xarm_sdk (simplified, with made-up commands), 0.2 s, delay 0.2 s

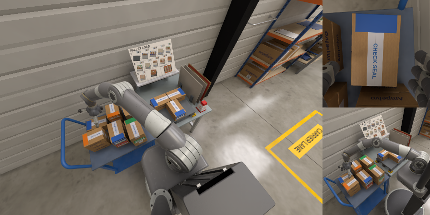R 671 458 146, 2 26 -97, 100 -7 0, 133, tips 0 -80 176, 30 77 178, 0 77 179, -30 77 178. Base. Camera 5 127 999, 51 -24 -82, -42 -91 0
arm.set_servo_cartesian([670.8, 458.4, 146.0, -179.9, -15.0, 85.9])
arm.set_gripper_position(745)
arm.move_thumb(0.0, -79.8, 175.9)
arm.move_index(30.3, 77.0, 178.3)
arm.move_middle(0.0, 77.0, 178.6)
arm.move_ring(-30.3, 76.8, 178.5)
base.move(0.0, 0.0, 0.0)

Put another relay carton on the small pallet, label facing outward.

arm.set_servo_cartesian([670.6, 457.9, 112.8, -179.9, -15.0, 86.4])
arm.move_thumb(0.0, -79.6, 176.0)
arm.move_index(30.3, 77.3, 178.2)
arm.move_middle(0.0, 77.3, 178.5)
arm.move_ring(-30.3, 77.1, 178.4)
